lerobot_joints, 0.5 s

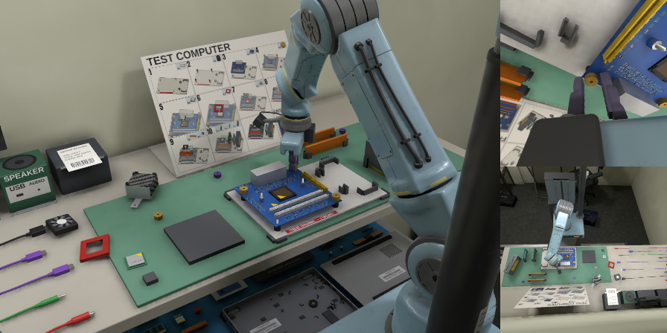R joints -13 33 -30 107 8 53 96, 539 -67 52, 0 0 -100, -67 74 0, 23. Torso joints 464. Base. Camera -257 564 625, 73 -46 -50, -55 -84 -2
{"j1.pos": -13.5, "j2.pos": 33.2, "j3.pos": -29.5, "j4.pos": 107.3, "j5.pos": 8.4, "j6.pos": 52.8, "j7.pos": 96.0, "grip.pos": 32, "t1.pos": 464.1, "forward.pos": 0.0, "left.pos": 0.0, "turn_left.pos": 0.0}

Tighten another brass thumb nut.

{"j1.pos": -2.5, "j2.pos": 30.9, "j3.pos": -12.4, "j4.pos": 106.9, "j5.pos": -4.0, "j6.pos": 50.2, "j7.pos": 48.1, "grip.pos": 32, "t1.pos": 464.0, "forward.pos": 0.0, "left.pos": 0.0, "turn_left.pos": 0.0}
